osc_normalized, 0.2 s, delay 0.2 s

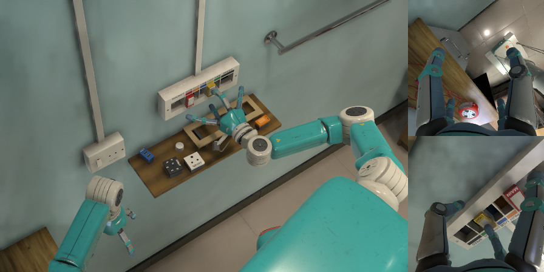R 559 -297 172, 98 -20 2, -2 1 100, 52, tips 0 -35 123, 96 0 109, 0 31 121, -96 0 109. L 472 175 111, 0 0 -100, 0 -100 0, 126, tips 0 73 123, 73 0 123, 0 -73 123, -73 0 123. Base. Camera -76 517 1431, 37 -45 -81, -73 -68 5

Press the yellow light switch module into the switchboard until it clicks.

[-0.080, 0.023, 0.006, 0.098, 0.032, 0.002, -0.04, 0.000, 0.000, 0.000, 0.000, 0.000, 0.000, 0.000, 0.006, 0.000, 0.000, 0.000, 0.000, 0.007, 0.000, -0.003, 0.000, 0.000, 0.000, -1.00, 0.000, 0.000, 0.000, 0.000, 0.000, 0.000, 0.000, 0.000, 0.000, 0.000, 0.000, 0.000, 0.000, 0.000, 0.000]
